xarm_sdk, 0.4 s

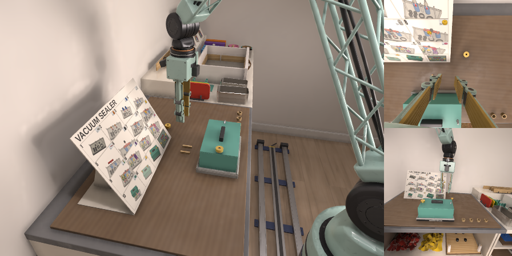R 606 -400 151, -1 1 -100, -12 -99 -1, 44. Base. Camera 383 480 674, 17 -82 -55, -98 -22 2
arm.set_servo_cartesian([606.3, -399.5, 150.9, -179.6, 0.4, -6.8])
arm.set_gripper_position(212)
base.move(0.0, 0.0, 0.0)

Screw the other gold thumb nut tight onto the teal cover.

arm.set_servo_cartesian([638.8, -428.7, 146.7, -180.0, -0.1, 28.6])
base.move(0.0, -0.1, 0.0)
